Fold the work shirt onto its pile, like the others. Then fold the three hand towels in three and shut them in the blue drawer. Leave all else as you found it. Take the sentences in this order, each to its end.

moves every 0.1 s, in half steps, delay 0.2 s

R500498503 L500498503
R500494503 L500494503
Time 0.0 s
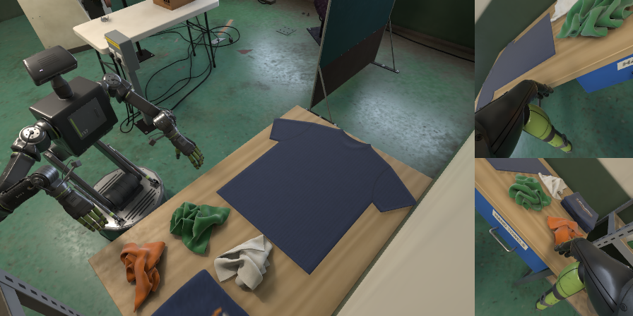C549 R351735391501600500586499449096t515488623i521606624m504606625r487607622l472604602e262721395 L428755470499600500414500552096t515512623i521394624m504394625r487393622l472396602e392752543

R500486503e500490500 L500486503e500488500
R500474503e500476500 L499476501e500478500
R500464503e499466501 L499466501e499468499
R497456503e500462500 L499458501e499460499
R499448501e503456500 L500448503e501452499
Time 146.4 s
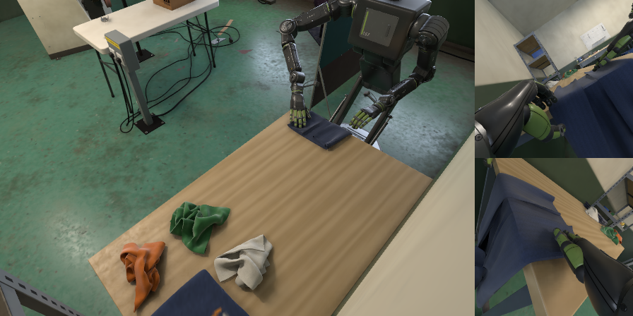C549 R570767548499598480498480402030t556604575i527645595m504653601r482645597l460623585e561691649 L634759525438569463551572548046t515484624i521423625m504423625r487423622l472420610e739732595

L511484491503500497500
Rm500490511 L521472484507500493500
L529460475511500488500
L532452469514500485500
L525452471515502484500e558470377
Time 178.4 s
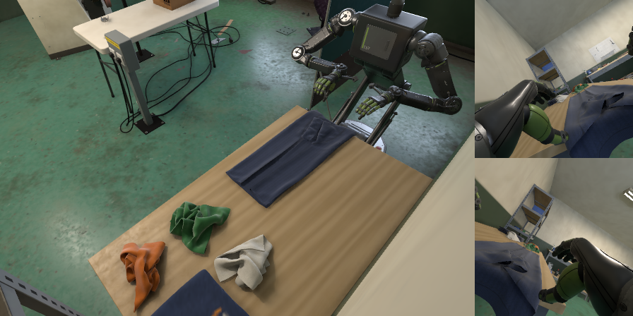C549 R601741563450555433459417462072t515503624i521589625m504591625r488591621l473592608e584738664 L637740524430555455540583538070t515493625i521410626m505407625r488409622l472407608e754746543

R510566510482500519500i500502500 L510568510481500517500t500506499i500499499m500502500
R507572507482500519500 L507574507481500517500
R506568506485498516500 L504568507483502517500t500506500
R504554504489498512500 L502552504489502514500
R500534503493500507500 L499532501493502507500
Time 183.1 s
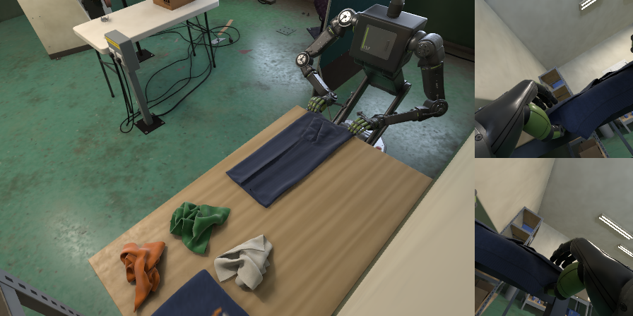C549 R591761553440528425479404480040t515518624i521572625m504573625r488574622l473570609e591745658 L627761515420528447521596520040t515482624i521428625m504427625r488426622l473429609e745755550

R500494503t500505500i500496500m500495500r500495500l500495500 L502492504t500495500i500503500m500505500r500505500l500505500
R501494501501500499500t500505500i500496500m500495500r500495500l500495500 L502494504t500495500i500504500m500505500r500505500l500505500
R501494501t500505500i500496500m500495500r500495500l500495500 L501494501t500495500m500505500r500505500l500505500
R501492501t500505500i500496500m500495500r500495500l500495500 L501494501501500499500t500495500i500504500m500505500r500505500l500505500
R501494501t500505500i500496500m500495500r500495500l500495500 L501494501t500495500i500504500m500505500r500505500l500505500
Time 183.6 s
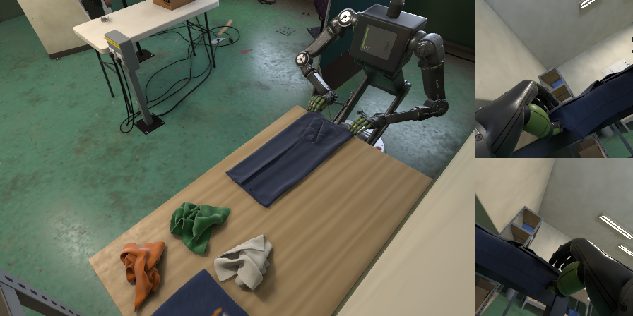C549 R592760553441529425478404480026t515525624i521566625m504565625r488566622l472562609e590744658 L627760515421529447521596520026t515476624i521434625m504435625r488434622l472437609e746755550

R500494503501500499500t500505500i500496500m500495500r500495500l500495500 L501494501t500495500m500505500r500505500l500505500
R500494503t500505500i500496500m500495500r500495500l500495500 L501492501t499495500i500504501m500505500r500505500l500505500
R501494501t500505500i500496500m500495500r500495500l500495500 Lt499495500i500504501m500506500r500505500l500505500
R501494501t500505500i500496500m500495500r500495500l501495500 L500496503501500499500t500494500i500505500m500506500r500505500l500505500
R501496501t499505500i500495500m500495500r500495500l501495500 Lt500494499i500507499m500506499r500505500l501505500
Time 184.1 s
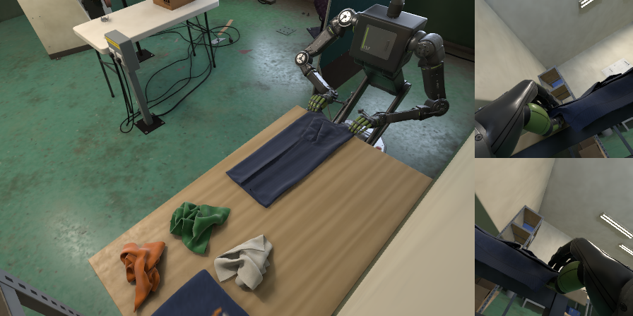C549 R592759554441530425478405479012t515532625i521560625m504558625r488558622l472554609e590744659 L628758515421530447522595521013t515469625i521439626m504442626r488442622l472445609e746754550

R501498501501500499500t499505500i500495500m500495500r500495500 L501498501t500493499i500507499m500507499r500505500l501504500
Rt500506500i500495500m500494500r500495500 L501498501t500493499m500507499r500505500
Rt500507500i500494500m500493499r500495500 Li500505500m500507499r500505500
Rt500508499i500493499r500496500 Lt500498499i500506499m500502498r500505500
Rt500504499i500492498m500496498 Li500507498m500501498
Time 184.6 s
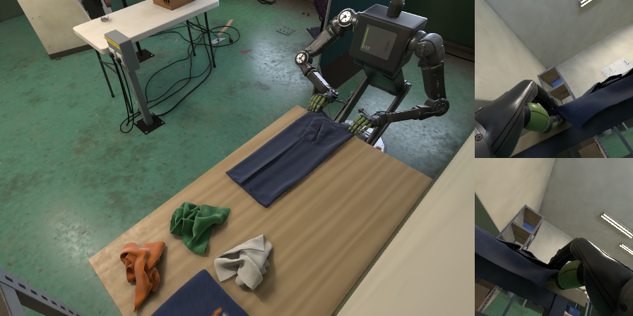C549 R592758554441531425477405479003t515536626i521555626m504553627r488550622l473549609e590744659 L628758515421531447523595522004t515465625i521446626m504448627r488449622l473451609e747754551

Rt501519494i499490496m501492496 Lt501488497m501506498
Rt503531487i498484493m501488494 Lt502474491i499510495m501510496
Rt505541480i498479490m501485492 Lt504463484i498516492m501513494
Lt504462482i498519491m501513493
hold
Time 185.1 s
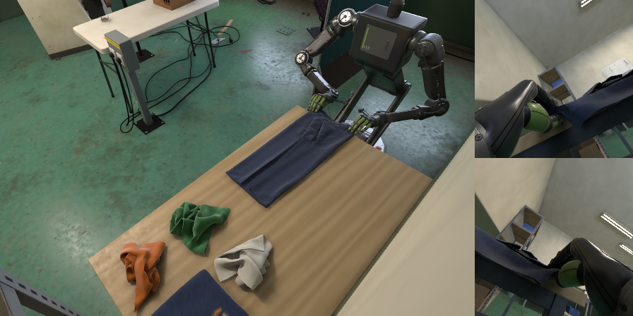C549 R592758554441531425477405479001t514537626i519554626m503553628r488548622l473549609e590744659 L628758515421531447522595521002t515465625i521448626m504448627r487452622l473451609e747754551

hold
hold
hold
R503490503501500499500 L503492503503500497500e506502511
R506478506504500496500 L506480506506500494500e512502517
R506466508504498493500 L506468508507500493500e515502519
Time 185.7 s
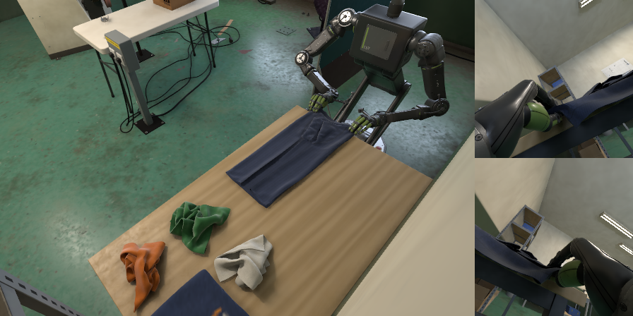C549 R592758554441531425477405479000t516538626i521553626m509553628r488547622l473549609e590744659 L628758515421530447522595521001t516463625i521447626m506447627r487452622l473451609e747754551

R504456507507498490500 L504458507508500491500
R502452504512500487500 L503452503511500488500
R500452500515500484500e480478501 L501448501514500485500e504494487
R499454499517500483500e479476496 L500450500517500483500
R497454497517500483500e481478493 L497456500516500480500
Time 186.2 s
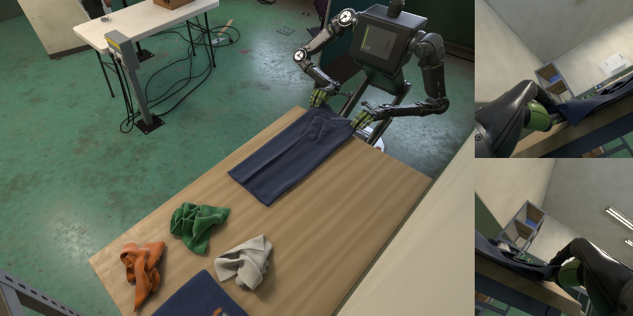C549 R593749555444540427470409473000t516538626i521553626m509553628r488547622l473549609e587741662 L629750516424540449530591528000t516463625i521447626m506448627r488453622l473451609e749755556

R497458497517500483500e483478489 L496460499516500480500
R496458499518500481500 L499460499518500481500
R497454500518500481500 L499456499519500480500
R499452499517500483500 L499454499519500480500
R497452497517500483500 L499454499518500481500
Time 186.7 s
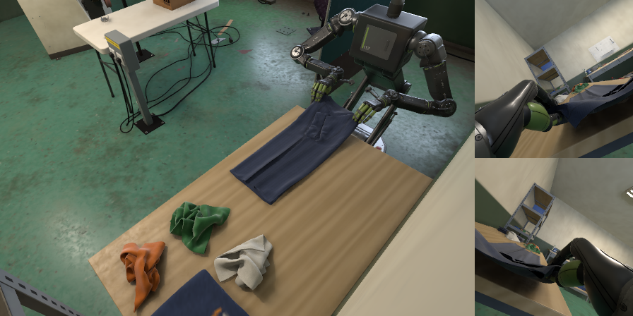C549 R593739555453560435456420459000t516538626i521553626m509553627r488547622l473549609e581734659 L629738516432559457544580541000t516463625i521447626m506448627r488453622l473451609e747747539

R497452497518500481500 L496454499518500481500
R497450497518500481500e481462465 L496450499518500481500
R496448499517500483500e482458464 L497448497517502483500
R496450499517500483500e485462466 L497452497517500483500
R499456499515500484500e488466466 L497456497515500484500
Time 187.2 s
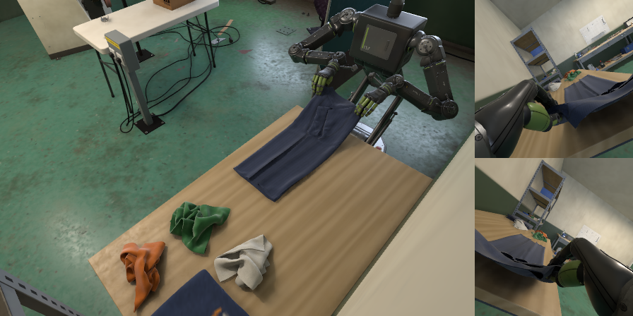C549 R592727554464577446443437447000t516538626i521553626m509553627r488547622l473549609e577727652 L628727516444577469557563553000t516463625i521447626m506448627r488453622l473451609e736738524

R499464499512500487500 L496462499512500487500
R497472500508500491500 L497472500508500491500
R499482501504500496500 L499482501504500496500
L501492501
hold
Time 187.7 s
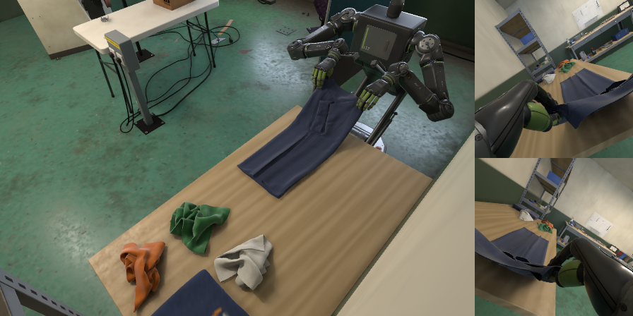C549 R592717554475586456436451440000t516538626i521553626m509553627r488547622l473549609e574718644 L627717515455587479564548560000t516463625i521447626m506448627r488453622l473451609e724731516

hold
hold
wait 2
R501496501 L500494503e501492499
R501484501e500486500 L500484503e501480499
R500468503e500470500 L501468501e501468499
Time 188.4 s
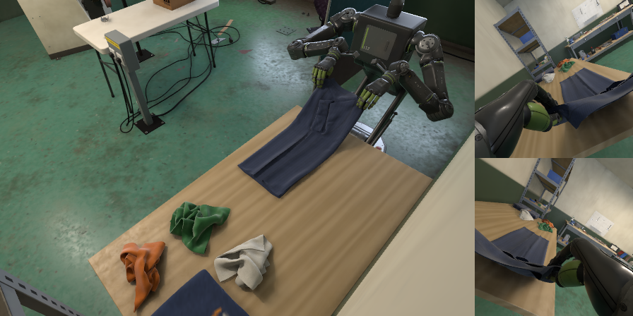C549 R592716554475587457436452440000t516538626i521553626m509553627r488547622l473549609e574718644 L628716515455587479565547560000t516463625i521447626m506448627r488453622l473451609e723730515

R500454503e499460499 L501454501e499460499
R500444503e500452494 L501444501e493452496
R501448501e498456496 L500448503e494456497
R501458501e500460500 L500456503e497460500
R501460501e500460500 L500458503e500460500
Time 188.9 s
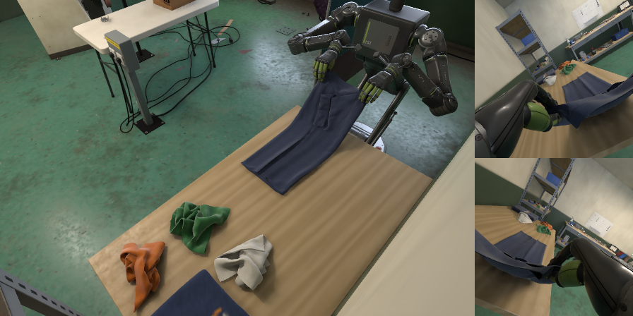C549 R591706554475587457436452440000t516538626i521553626m509553627r488547622l473549609e574710643 L628706515455587479565547560000t516463625i521447626m506448627r488453622l473451609e723721514

R500456503e500460500 L501458501e500460500
R502458504e500460500 L501458501e500460500
R503460503e500462500 L503460503e501462501
R500464503e500464503 L502464504e503462503
R500476503e502470507 L500476503e507470504
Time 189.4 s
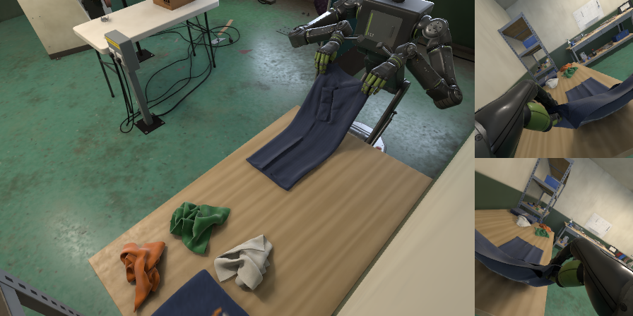C549 R592695554475587457436452440000t516538626i521553626m509553627r488547622l473549609e574699643 L627695515455587479565547560000t516463625i521447626m506448627r488453622l473451609e723710514

hold
hold
L503498503
hold
hold
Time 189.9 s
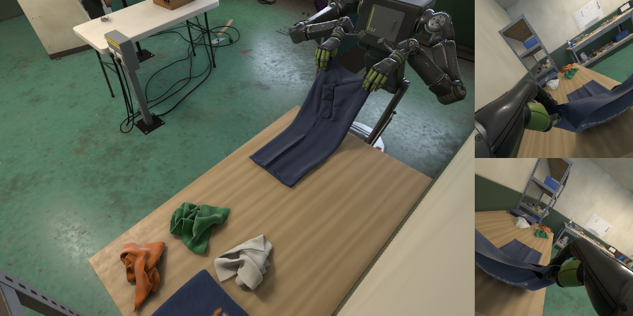C549 R591692554475587457436452440000t516538626i521553626m509553627r488547622l473549609e574693644 L627692515455587479565547560000t516463625i521447626m506448627r488453622l473451609e724705515

R501496501
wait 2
B499500500
B497500500
R502496504 B495500500
B494500500
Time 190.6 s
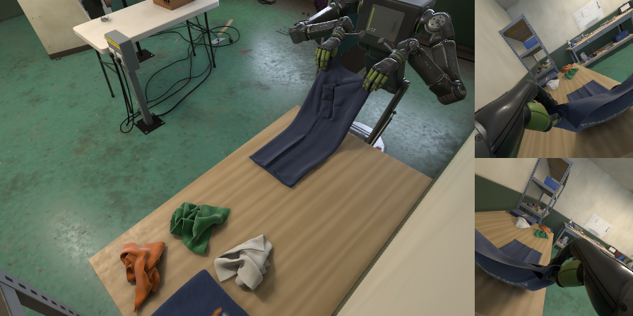C549 R592691554475587457436452440000t516538626i521553626m509553627r488547622l473549609e574693644 L628691515455587479565547560000t516463625i521447626m506448627r488453622l473451609e724705515

B492500500
B490500500
B488500500
B487500500
B486500500
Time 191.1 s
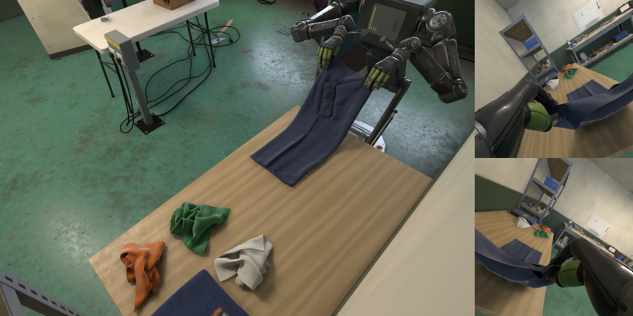C549 R595691557475587457436452440000t516538626i521553626m509553627r488547622l473549609e577693646 L631691518455587479565547560000t516463625i521447626m506448627r488453622l473451609e727705518

B486500500
B485500500
B484500500
B484500500
B484500500
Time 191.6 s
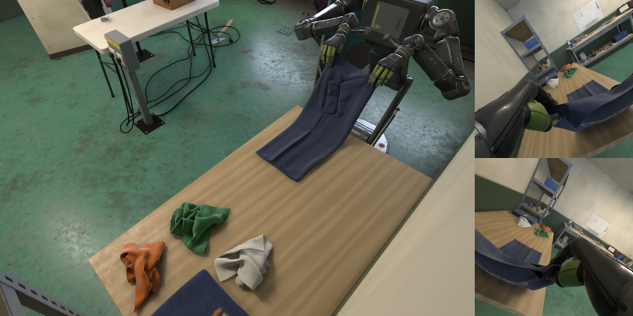C549 R600691562475587457436452440000t516538626i521553626m509553627r488547622l473549609e582693652 L636691523455587479565547560000t516463625i521447626m506448627r488453622l473451609e732705523

B484500500
B484500500
B485500500
B486500500
B487500500
